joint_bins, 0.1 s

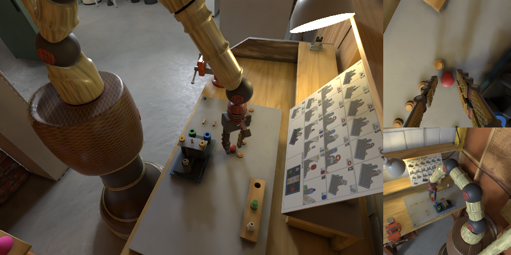R joints 34 32 38 79 0 31 -122, 523 -333 833, 0 0 -100, -100 4 0, 42. Torso joints 290. Base. Camera 244 -775 1522, 17 65 -74, 94 -34 -8

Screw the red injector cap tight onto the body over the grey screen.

128 128 128 128 128 127 128 82 128 128 128 128
